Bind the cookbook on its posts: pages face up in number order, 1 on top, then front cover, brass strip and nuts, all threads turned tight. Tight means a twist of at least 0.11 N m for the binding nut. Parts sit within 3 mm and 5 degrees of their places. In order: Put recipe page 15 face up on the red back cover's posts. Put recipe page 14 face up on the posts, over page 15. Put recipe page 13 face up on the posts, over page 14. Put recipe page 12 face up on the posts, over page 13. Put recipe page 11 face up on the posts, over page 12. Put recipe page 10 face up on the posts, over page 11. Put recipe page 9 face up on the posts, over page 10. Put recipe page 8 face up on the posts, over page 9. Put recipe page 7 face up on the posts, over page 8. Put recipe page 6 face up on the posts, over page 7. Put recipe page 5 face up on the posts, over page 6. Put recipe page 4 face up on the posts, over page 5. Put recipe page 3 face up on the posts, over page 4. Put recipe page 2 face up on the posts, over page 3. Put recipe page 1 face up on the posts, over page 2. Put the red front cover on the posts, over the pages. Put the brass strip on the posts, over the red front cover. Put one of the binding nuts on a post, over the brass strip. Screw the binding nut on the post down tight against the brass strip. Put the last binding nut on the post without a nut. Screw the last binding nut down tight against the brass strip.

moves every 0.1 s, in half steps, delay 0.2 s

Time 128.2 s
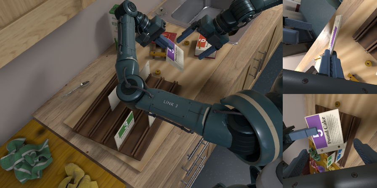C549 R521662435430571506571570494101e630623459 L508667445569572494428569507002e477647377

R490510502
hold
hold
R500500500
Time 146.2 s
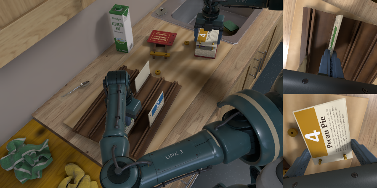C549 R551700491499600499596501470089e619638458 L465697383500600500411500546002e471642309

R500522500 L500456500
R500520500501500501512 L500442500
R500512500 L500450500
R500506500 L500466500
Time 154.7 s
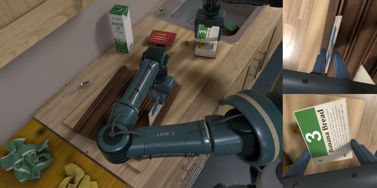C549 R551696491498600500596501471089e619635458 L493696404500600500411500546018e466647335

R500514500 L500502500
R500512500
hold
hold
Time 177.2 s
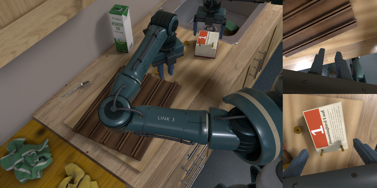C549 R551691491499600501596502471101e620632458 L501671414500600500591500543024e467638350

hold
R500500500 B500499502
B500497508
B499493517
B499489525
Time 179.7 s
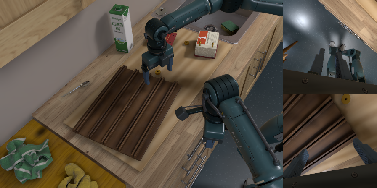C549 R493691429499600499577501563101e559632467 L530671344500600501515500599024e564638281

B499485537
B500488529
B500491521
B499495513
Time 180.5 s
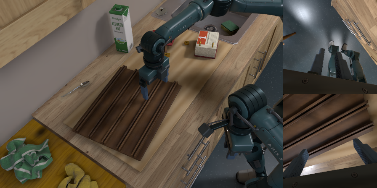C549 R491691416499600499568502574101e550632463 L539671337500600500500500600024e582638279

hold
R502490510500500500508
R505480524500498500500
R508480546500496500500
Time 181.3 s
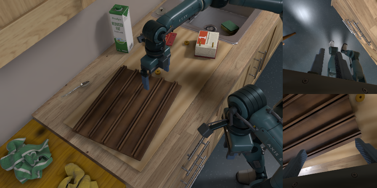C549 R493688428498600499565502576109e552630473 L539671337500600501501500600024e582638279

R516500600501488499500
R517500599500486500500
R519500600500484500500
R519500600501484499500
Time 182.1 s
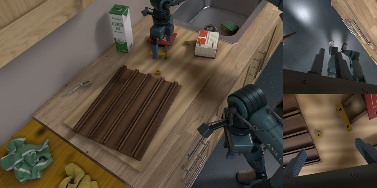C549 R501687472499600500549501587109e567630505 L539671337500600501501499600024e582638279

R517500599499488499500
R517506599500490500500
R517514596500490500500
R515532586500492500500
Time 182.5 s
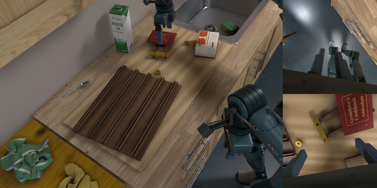C549 R505688494500600499539501592109e576631514 L539671337500600500501500600024e582638279

R512548572501496499500
R509558552501498499500
R505558532500498500500
R503546514
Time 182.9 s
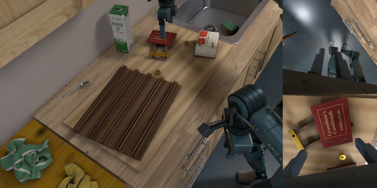C549 R508696511500600500535500594109e582635520 L539671337500600500501500600024e582638279

R500530503
R499514499
hold
R500500500
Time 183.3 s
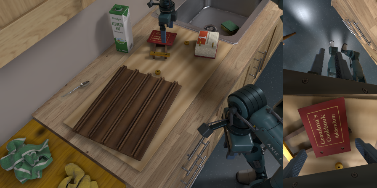C549 R508705514500600500534500594109e583639520 L539671337500600500501500600024e582638279

hold
R500502500
R500506500
R499514501
R497522503
R497524503e494502495
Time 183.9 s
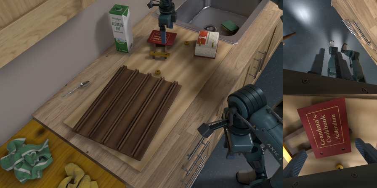C549 R508706514500600500534500594109e582640520 L539671337500600500501500600024e582638279

R499520501
R499512499501500501481
R500508500
hold
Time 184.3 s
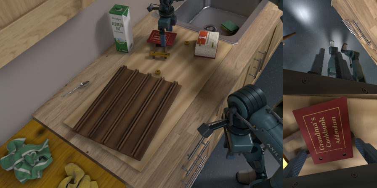C549 R508710515500600500534500594108e581640519 L539671337500600500501500600024e582638279

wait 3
R500500500500500500492
hold
hold
R500488500
R500472500
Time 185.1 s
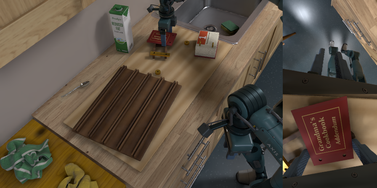C549 R508711515500600500534500594095e581640519 L539671337500600500501500600024e582638279

R500448500
R503430500500504500500
R506426497500516500500
R511436494500526500500
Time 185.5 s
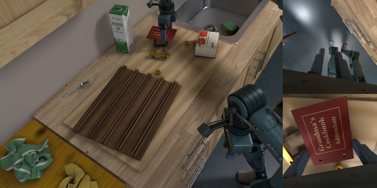C549 R508703515500600500534500594095e582638520 L539671337500600500501500600024e582638279

R518458492500534500500
R524480492500538500500
R531494488500538500500
R536498485500538500500
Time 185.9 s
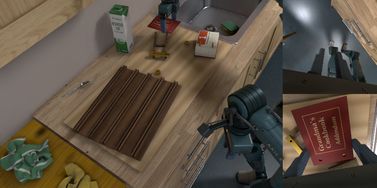C549 R511691513499600500554500584095e585634522 L539671337500600500501500600024e582638279

R542500482500538500500
R549500480500538500500
R554500477500538500500
R559500476500538500500e547498520
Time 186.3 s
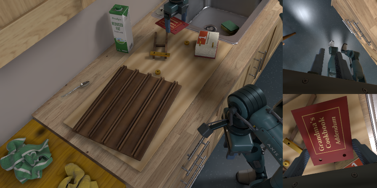C549 R519691510499600501576500565095e592634526 L539671337500600500501500600024e582638279

R562500476500538500500
R559500476500538500500
R559500476500538500500
R557500477499538499500
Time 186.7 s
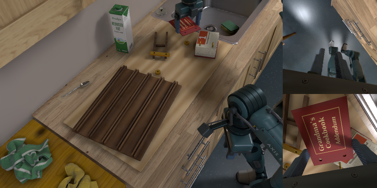C549 R532691504499600501591501541095e602635530 L539671337500600500501500600024e582638279

R552500480499538499500
R546500480500538500500
R541500483500538500500
R535500486500538500500
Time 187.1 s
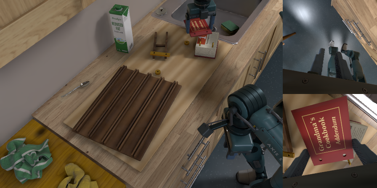C549 R544691499499600501599501513095e611637533 L539671337500600500501500600024e582638279

R527500489500540500500
R520500491500538500500
R514500494500530500500
R508500497500520500500
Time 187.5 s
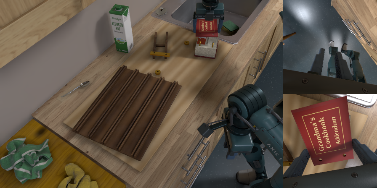C549 R552691496499600501598501480095e617639534 L539671337500600500501500600024e582638279

R504500498500510500500
hold
hold
R495506490
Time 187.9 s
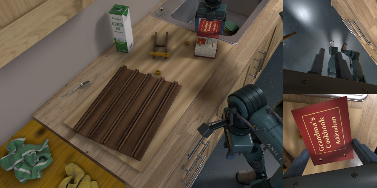C549 R553691496499600501596501470095e618639534 L539671337500600500501500600024e582638279

R494510480
R494514475497500500500
R494518478
R497518486
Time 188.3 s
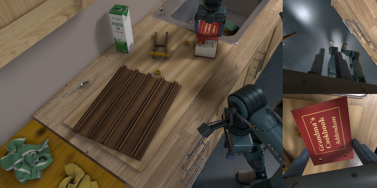C549 R552692493499600501596501471095e616639534 L539671337500600500501500600024e582638279

R498516496
R500514500
R500514500
R500514500
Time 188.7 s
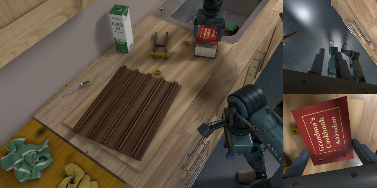C549 R552696490499600499596501470095e614639533 L539671337500600500501500600024e582638279

R500512500
R500506500
hold
hold
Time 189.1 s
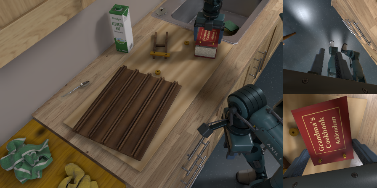C549 R552699490499600500596501470095e614639533 L539671337500600500501500600024e582638279

R500504500501498499500
R500508500
R500510500503500500500
R499510501501500501511
R500506500
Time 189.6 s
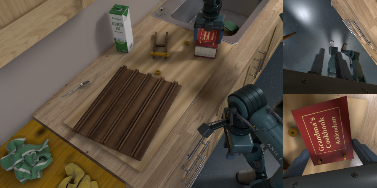C549 R552700490500600500596500471095e613639533 L539671337500600500501500600024e582638279

R500502500
hold
hold
R500490500
R499476499
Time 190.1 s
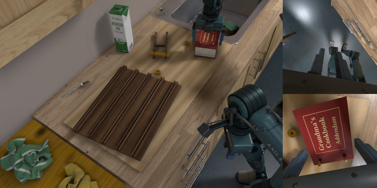C549 R552701490499600501596501471106e613640533 L539671337500600500501500600024e582638279

R493454499
R480440498
R456444497e463474490
R433458495
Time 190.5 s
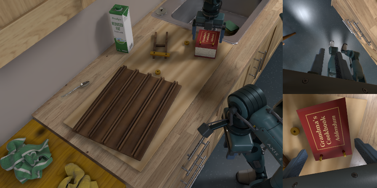C549 R551696490499600501596501471106e613639533 L539671337500600500501500600024e582638279

R416476493500498500500
R406494491
R399500493499498499500
R397502493
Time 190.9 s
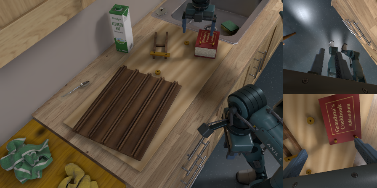C549 R535686489499600501596501472106e597633528 L539671337500600500501500600024e582638279

R398508492500498500500
R401516492e423496444
R412534494500498503500e436502448
R425552495500498503500
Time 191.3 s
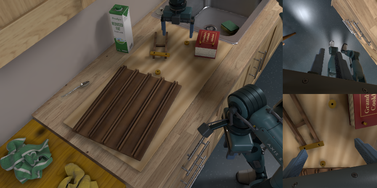C549 R513687487501600500596499473106e579631517 L539671337500600500501500600024e582638279

R450564497
R472562498
R487550502
R496532502
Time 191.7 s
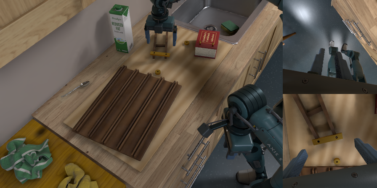C549 R498698486500600500597500474106e569636508 L539671337500600500501500600024e582638279

R501516501500500500500
hold
hold
hold
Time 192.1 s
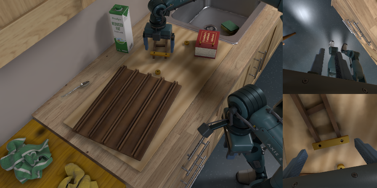C549 R498704486500600500597500475106e569637508 L539671337500600500501500600024e582638279

R500506500
R501514501500498500500
R503524500
R503528500500498500500
R503522500
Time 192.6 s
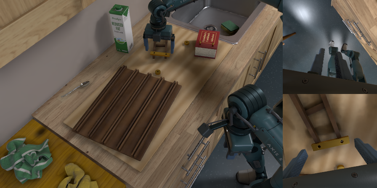C549 R498706487500600500597500475106e569639508 L539671337500600500501500600024e582638279

R500514500500500500480
R500508500500500500500
R500504500
R500502500
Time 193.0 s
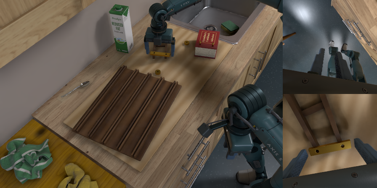C549 R498710487500600500597500476101e569640508 L539671337500600500501500600024e582638279

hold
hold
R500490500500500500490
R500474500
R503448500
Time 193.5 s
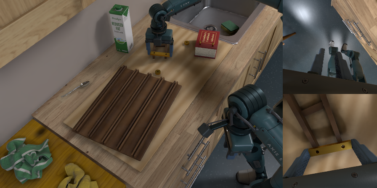C549 R498710486500600500597500476092e569640508 L539671337500600500501500600024e582638279

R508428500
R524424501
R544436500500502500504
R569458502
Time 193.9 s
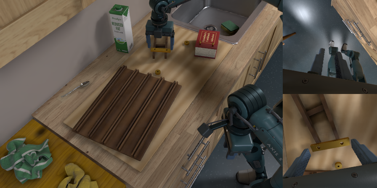C549 R500698486500600500597500476092e570636509 L539671337500600500501500600024e582638279

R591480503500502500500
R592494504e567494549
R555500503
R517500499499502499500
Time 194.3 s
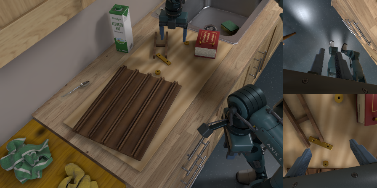C549 R518690487499600500597501475086e585632522 L539671337500600500501500600024e582638279

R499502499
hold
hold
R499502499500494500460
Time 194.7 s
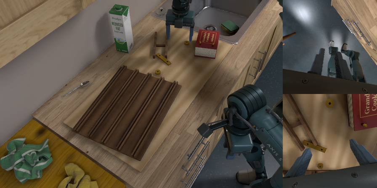C549 R520690487499600500596501474086e587632523 L539671337500600500501500600024e582638279

R494504497500486500460
R491506495500476500460
R487510493500470500460
R483514492500466500464
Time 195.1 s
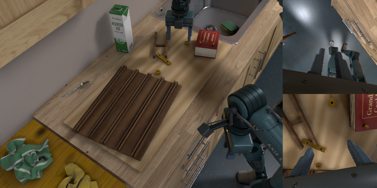C549 R519691487499600500598500481071e586632522 L539671337500600500501500600024e582638279

R478518488500464500500
R476522485500466500500
R473522482500466500500
R471522484500466500500
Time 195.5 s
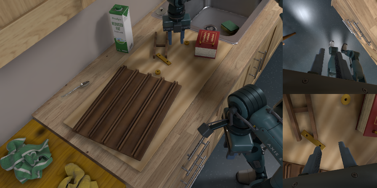C549 R515694484500600500600500507035e583633520 L539671337500600500501500600024e582638279

R473524485500466500500
R476528485500466500500
R477532487500466500500
R481536491500466500500
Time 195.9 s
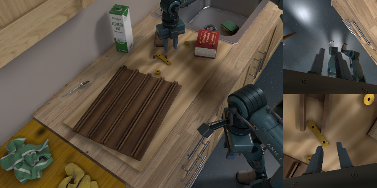C549 R509701480500600500593500536031e575636514 L539671337500600500501500600024e582638279

R486536492500468500500
R490524493500474500500
R494510497500482500500
hold
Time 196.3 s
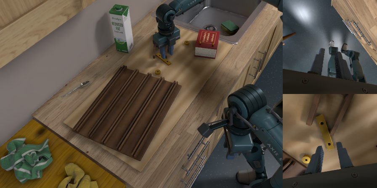C549 R505707479501600500583500555031e572639511 L539671337500600500501500600024e582638279

hold
R500508500
R500518500
R500526500e501504499
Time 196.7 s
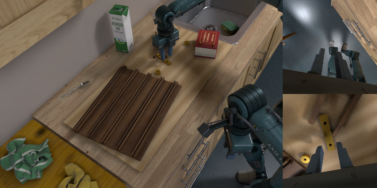C549 R505709478500600500580500560031e571639511 L539671337500600500501500600024e582638279

R500530500e497506497
R499524501e499506499
R500518500499500501480
R500510500
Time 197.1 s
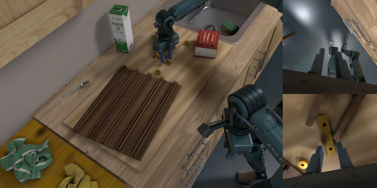C549 R505714478500600500580500560031e571641510 L539671337500600500501500600024e582638279

hold
hold
R500488500
R501472499
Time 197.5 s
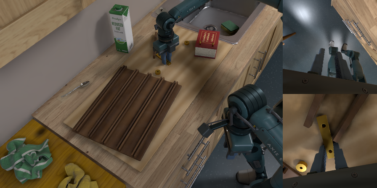C549 R505716478500600499580501560018e571641510 L539671337500600500501500600024e582638279

R503450494
R508434494501498501500
R525436499503492500500
R547446506501484499500
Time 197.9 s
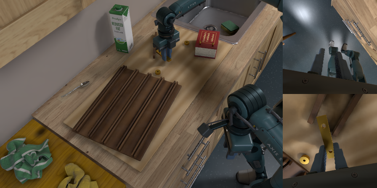C549 R505708478499600499580501560017e572639511 L539671337500600500501500600024e582638279

R571456512499476499500
R588464517499470499500
R595468518500464500500
R601468518500462500500
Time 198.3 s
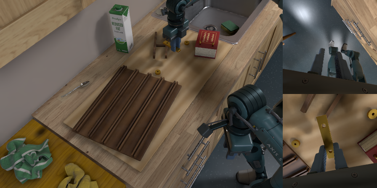C549 R518697479499600500571501571017e580635518 L539671337500600500501500600024e582638279

R602468520500462500500
R600470520500462500500
R592484516501466499500
R581498513501472499500
